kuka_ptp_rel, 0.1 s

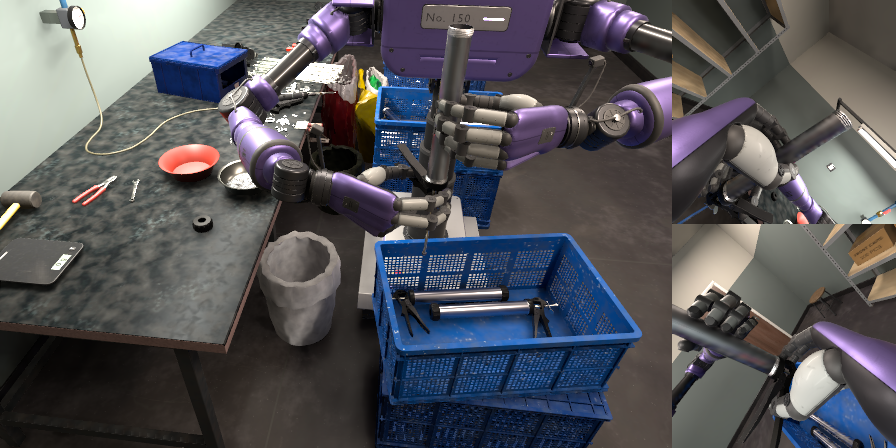R joints 56 42 -55 86 138 -58 16, 716 -104 1004, -60 79 -8, 79 59 -16, 91, tips 22 29 217, 43 140 219, 10 152 218, -17 75 98, -39 73 89. L joints 94 40 -97 103 37 16 138, 722 -78 1214, -38 -92 3, -92 38 -6, 44, tips 26 -47 217, 37 -117 219, 7 -117 219, -21 -117 213, -48 -116 191. Torso joints 404. Camera 1700 -213 1635, -78 -9 -62, -12 99 0

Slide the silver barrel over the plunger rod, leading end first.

R: PTP_REL {A1 1.40, A2 -1.23, A3 -0.87, A4 -2.60, A5 0.85, A6 -3.12, A7 -1.11}
R: GRIP(76.8)
L: PTP_REL {A1 2.25, A2 -1.66, A3 -3.07, A4 -3.03, A5 -1.62, A6 5.32, A7 2.88}
L: GRIP(29.0)
